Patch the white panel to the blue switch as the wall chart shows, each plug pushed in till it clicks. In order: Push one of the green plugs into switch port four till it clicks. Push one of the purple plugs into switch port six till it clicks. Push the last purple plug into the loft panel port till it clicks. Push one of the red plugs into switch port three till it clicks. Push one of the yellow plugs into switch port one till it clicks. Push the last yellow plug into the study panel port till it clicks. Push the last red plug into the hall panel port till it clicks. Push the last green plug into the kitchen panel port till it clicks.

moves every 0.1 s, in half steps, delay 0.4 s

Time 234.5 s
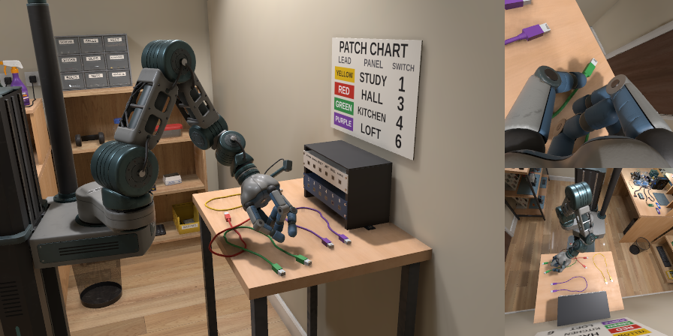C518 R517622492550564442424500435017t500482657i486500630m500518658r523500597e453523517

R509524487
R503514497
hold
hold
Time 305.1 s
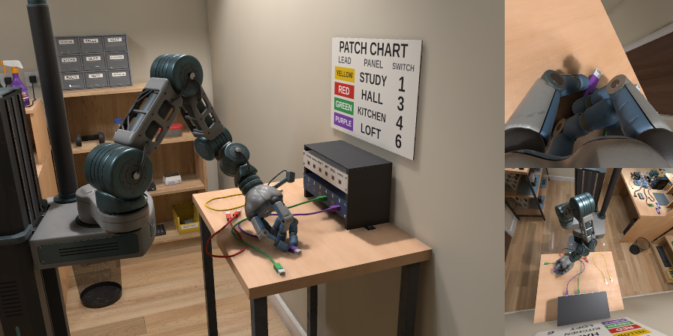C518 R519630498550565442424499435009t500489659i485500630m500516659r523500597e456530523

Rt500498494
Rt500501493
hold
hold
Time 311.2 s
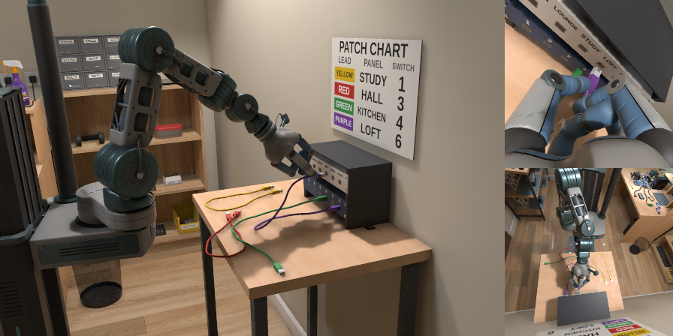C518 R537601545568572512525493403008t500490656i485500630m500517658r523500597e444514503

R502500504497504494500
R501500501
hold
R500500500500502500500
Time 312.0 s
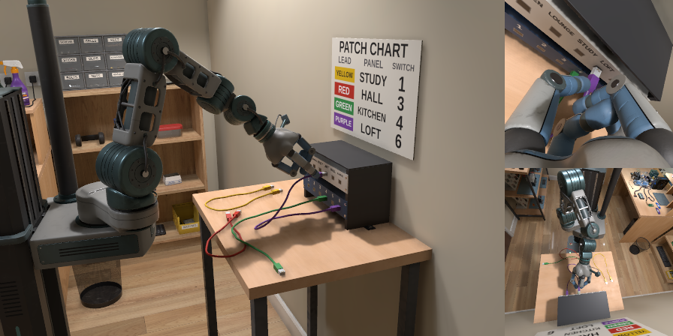C518 R538601546573569507519489402008t500490656i485500630m500517658r523500597e445515507

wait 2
R503500500501498499500
R504502501
R506502500
R506502503
R506500503
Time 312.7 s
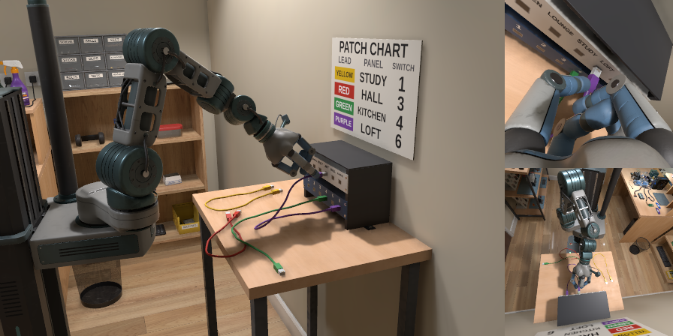C518 R538601546573568507519489402008t500490656i485500630m500517658r523500597e445515507

R509500503
hold
R507500504
hold
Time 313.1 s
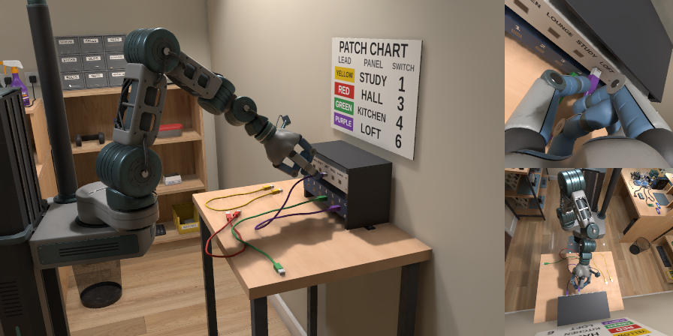C518 R539601546573568507520489403008t500490656i485500630m500517658r523500597e446515507

hold
R500500500498500493500
R494498500498502490500
R494498500500502492500
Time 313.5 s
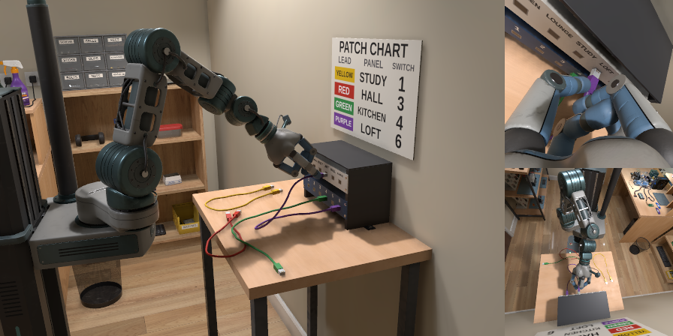C518 R539601546573568507520489403008t500490655i485500630m500517658r523500597e446515507

R497500500
R500500500
R504500501
R506500503
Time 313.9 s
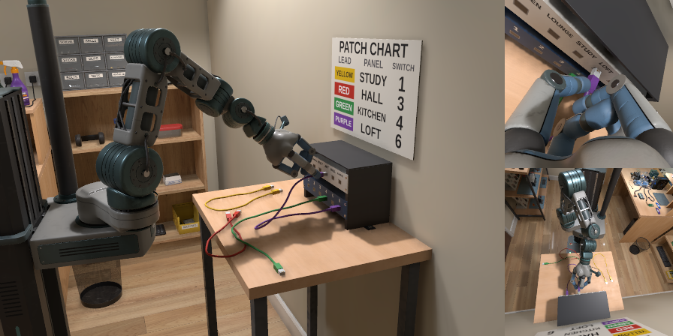C518 R539601546576565506518488402008t500490655i485500630m500517658r523500597e446515508

R506500503
R507500504
R509500505
hold
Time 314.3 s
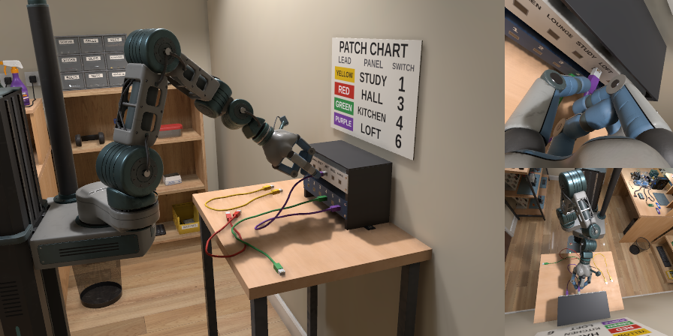C518 R539601546576564506518488402008t500490655i485500630m500517658r523500597e446516508

hold
hold
R503500503495500506500
R499500501490500510500
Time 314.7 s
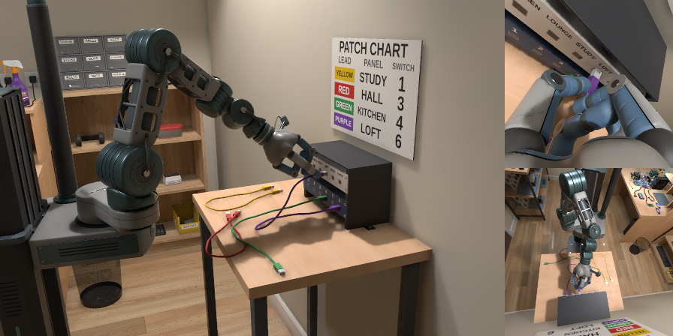C518 R539601546576565506518488402008t500491655i485500630m500518659r523500597e446516509

R499500501
hold
hold
R501500501
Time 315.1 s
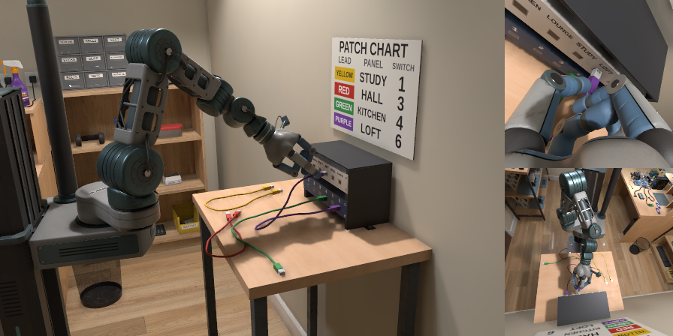C518 R539601546574567504518486403008t500491655i485500630m500518659r523500597e446516509

R504500504
R507500504
R509500503
R510500504
hold
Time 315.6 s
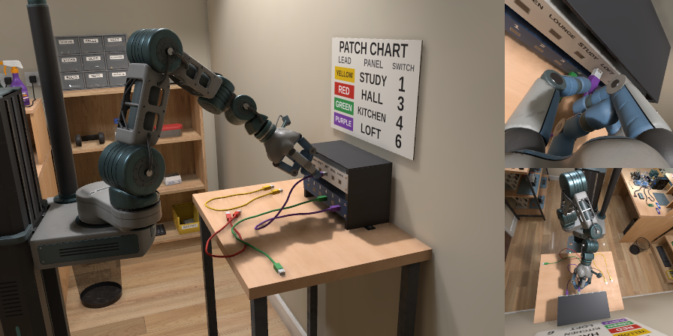C518 R539601547573568503519484403008t500491655i485500630m500518659r523500597e447516509

hold
hold
Rt500491504
hold
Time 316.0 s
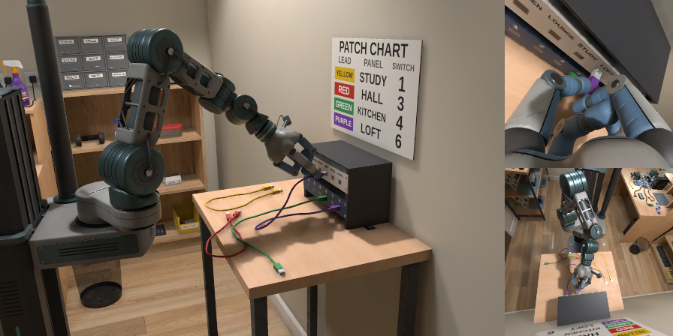C518 R539601547573568503519484403008t500491655i485500630m500518659r523500597e447516510

Rt500502501m500508502
Rt500494501
hold
hold
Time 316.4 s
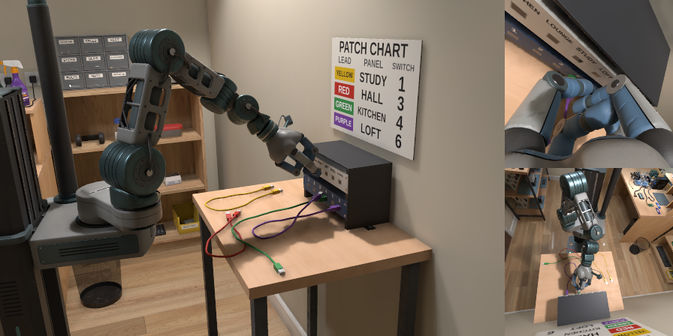C518 R540601547573568503519484403000t500493654i485500630m500510655r523500597e448516510

hold
hold
hold
hold
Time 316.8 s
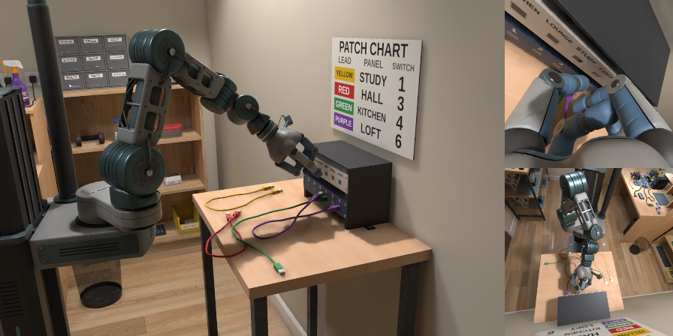C518 R540601547573568503519484403012t500485657i485500630m500517657r523500597e448516510

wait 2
R494508486503492503500
R485516472506486505500
R479520458507482507500
R479520458507480507500
R479522458506478508500
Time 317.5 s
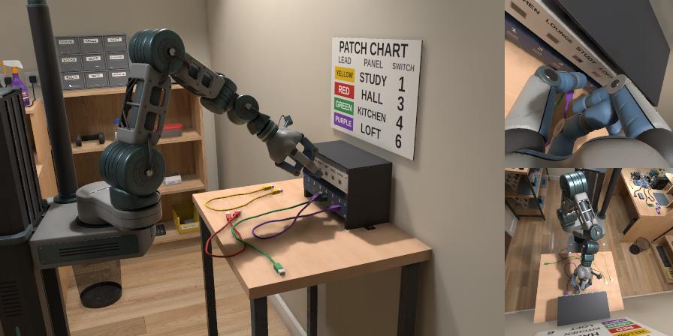C518 R540601547573568504519485403016t500483657i485500630m500518657r523500597e448516510

R477522457507478510500
R476524456507478510500
R479522458509478508500
R482520464507480507500
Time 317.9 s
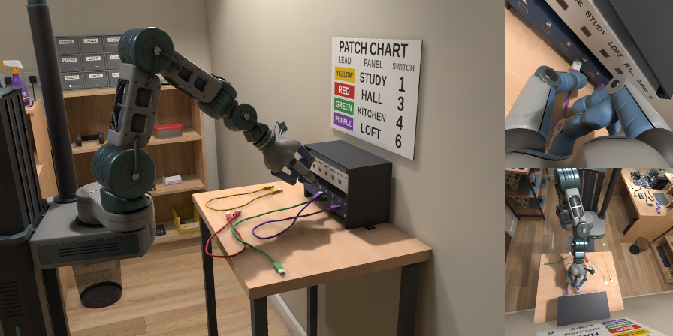C518 R536606540568571516532490406016t500483657i485500630m500518657r523500597e444515501

R486514471504484507500
R491508483
hold
hold
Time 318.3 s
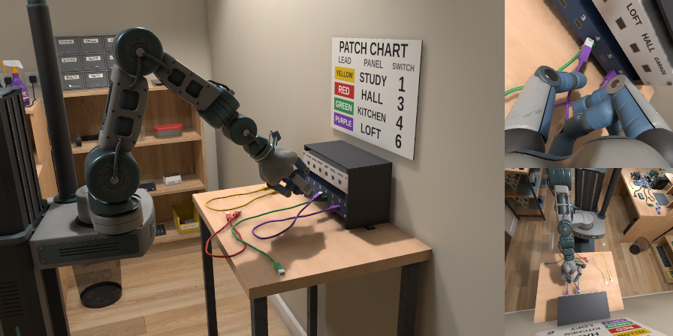C518 R531610531561574530547497412016t500483657i485500630m500518657r523500597e441515493

hold
R503498506504492496500
R505494513507482490500
R508490518511472485500
R509488520514470485500
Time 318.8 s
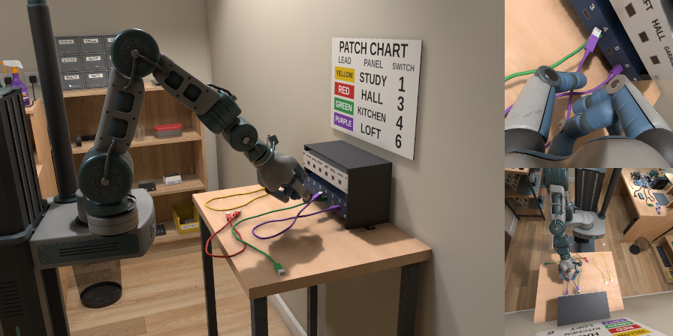C518 R529612528557575534551500414016t500483657i485500630m500518657r523500597e441515490

R508490518512474487500
R506492514510480490500
R503496508505488494500
hold
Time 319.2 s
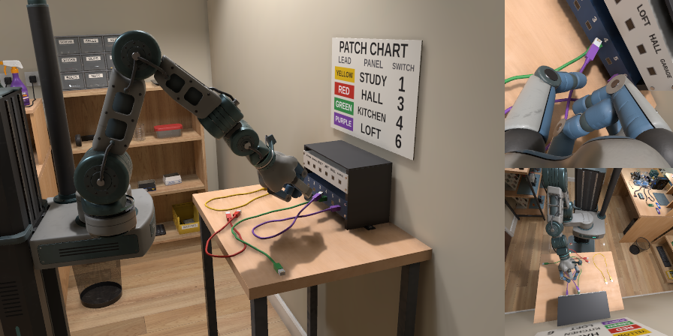C518 R530610532557568546563500422016t500483657i485500630m500518657r523500597e445517487

R500500500
hold
hold
R512512514498500496500
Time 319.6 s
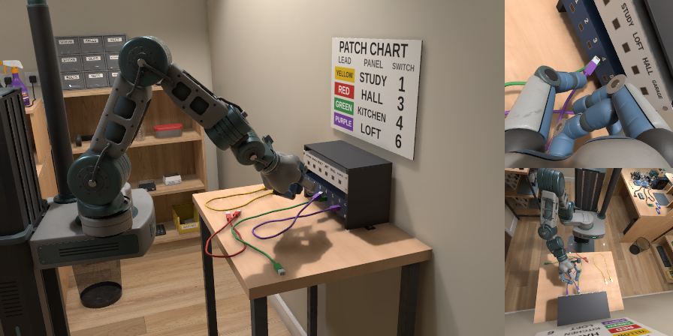C518 R532609534555562556572500430016t500483657i485500630m500518657r523500597e448519485

R522524526494500492500
R529534536490500490500
R528532534490500490500
R519528523496500493500
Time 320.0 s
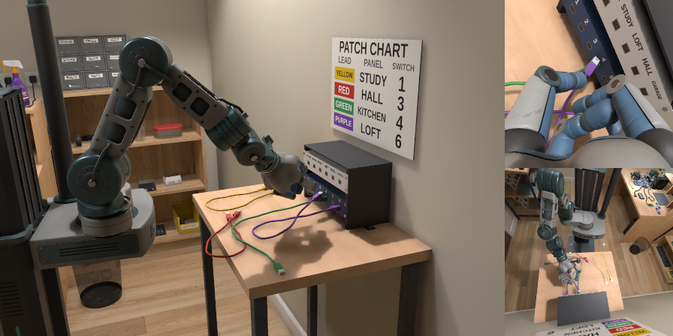C518 R532609534555562556572499431016t500483657i485500630m500518657r523500597e448519485

R510524512498500496500
R503514503e506512503
hold
R499500499
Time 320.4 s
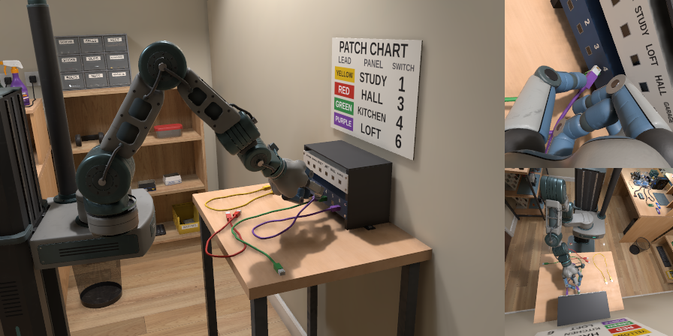C518 R538616541558562553572491431016t500483657i485500630m500518657r523500597e455522490

hold
hold
Rt500506500m500494500
hold
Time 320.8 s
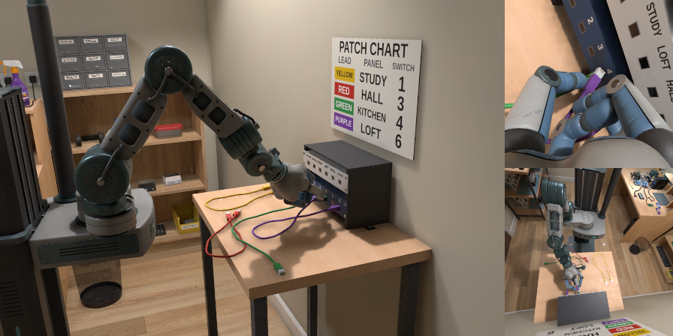C518 R538618542559561553572490431016t500483657i485500630m500518657r523500597e457524491

hold
Rt500505500m500494500
Rt500507499m500491498
Rt500508498m500487497
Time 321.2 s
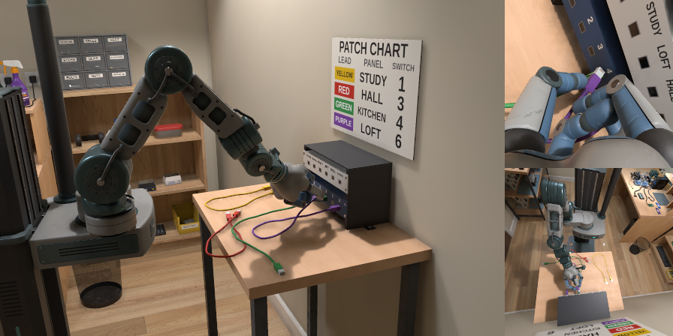C518 R539618542559561553572490431012t500485657i485500630m500516657r523500597e457524491

Rt500509496m500485494
Rt500510493m500483491
Rt500511491m500485491
hold
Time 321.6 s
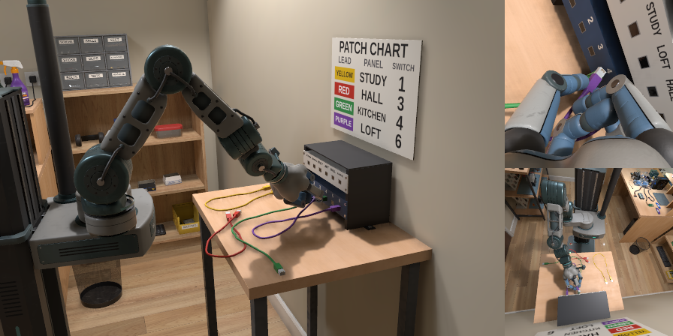C518 R538618542559561553572490431009t500487659i485500630m500515660r523500597e457524491

hold
hold
hold
R499480501499506501500
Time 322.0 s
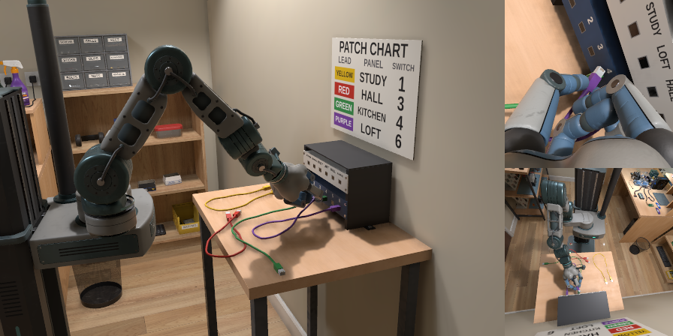C518 R538618542559561553572490431008t500487657i485500630m500514660r523500597e457524491

R497462503496514504500
R492466506486522512500
R486482506478530518500
R480478506483540512500
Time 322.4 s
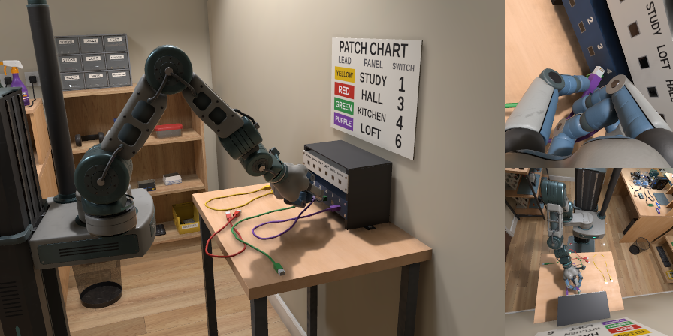C518 R539618542559561552571490431008t500488656i485500630m500515660r523500597e457524491

R473466505492546500500
R470454502494548495500
R477452504493546496500
R492460509492538506500
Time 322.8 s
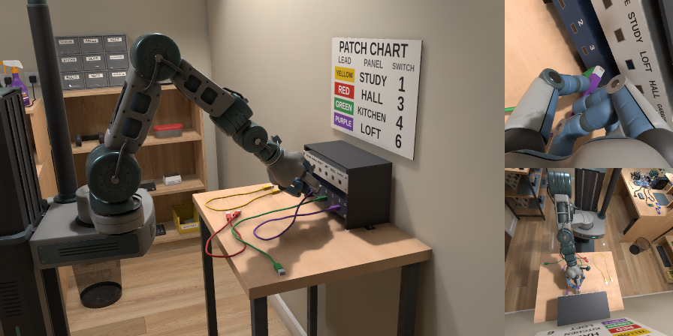C518 R536611542562571532556488418008t500489656i485500630m500515660r523500597e447516498

R506472511492528514500
R517486511492518520500
R524498509492510520500
R524502509492504520500
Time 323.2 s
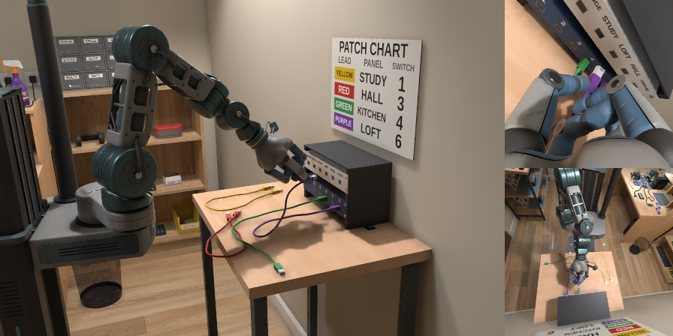C518 R532603542570571511532484406008t500489656i485500630m500515660r523500597e441514501

R523502508495502517500
R514502505498502511500
hold
R500500500500500500500
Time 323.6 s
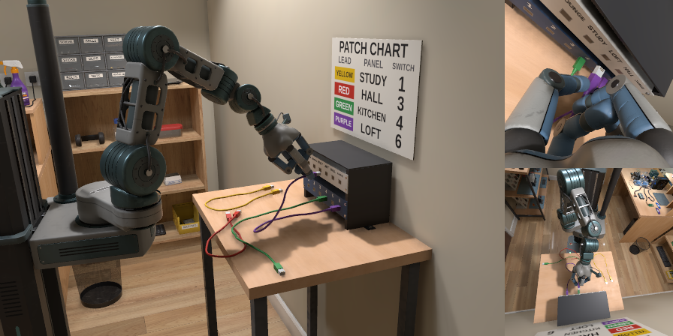C518 R535601544560580500523483404008t500489656i485500630m500515660r523500597e446514506

R500498500
hold
hold
hold
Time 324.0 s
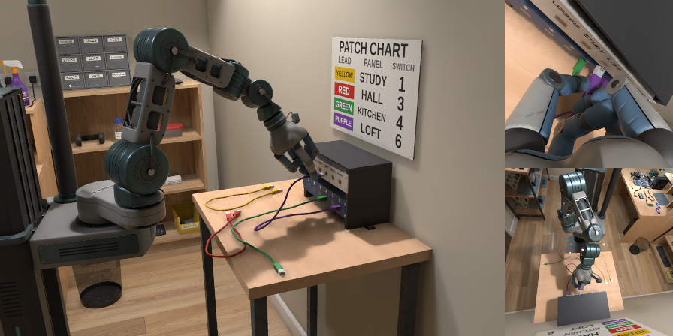C518 R537602545554584498523483404008t500489656i485500630m500515660r523500597e450515510

R502500504498502496500
R503502506497506492500
R506502505498504493500
R506500503
hold
